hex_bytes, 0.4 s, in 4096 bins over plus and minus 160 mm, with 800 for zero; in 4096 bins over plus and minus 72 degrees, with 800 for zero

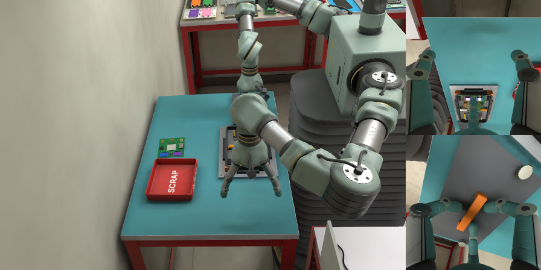R 113 810 1186, 0 100 0, -100 0 5, 43, tips 0 -31 134, 25 14 132, -25 14 133. L 65 731 709, 0 100 0, -89 0 -46, 142, tips 0 82 147, 71 -41 147, -71 -41 147. Base. Camera 825, -5 62 78, 100 9 0

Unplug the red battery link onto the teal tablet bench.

8048067EA800800800B8180082B7ED80080080080F807805800800800800800800005800800800800800800800800800800800800
